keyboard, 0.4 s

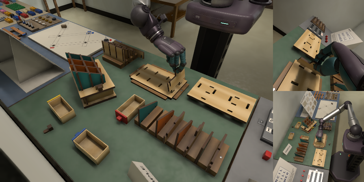R 148 403 543, 21 96 -18, 74 -28 -61, 1, tips 15 38 124, 23 54 125, 6 54 126, -10 42 56, -22 42 51. Base. Camera 1277, -2 69 72, 100 2 0

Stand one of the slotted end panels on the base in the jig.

> f7 s1 q2 j1 x1
